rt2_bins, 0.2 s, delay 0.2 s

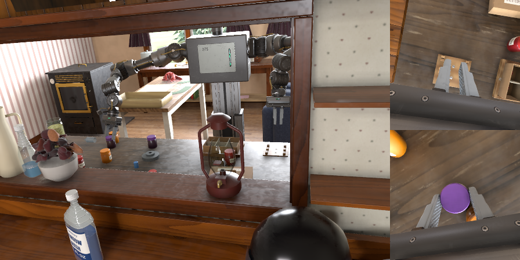R 461 -595 65, 38 -15 -91, -35 -94 1, 49. L 526 344 171, 43 -3 -90, -7 -100 0, 16. Camera 2031 355 753, -89 -25 -37, -23 97 -10

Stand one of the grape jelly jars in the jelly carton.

0 128 128 146 128 128 128 172 128 128 128 128 128 128 218
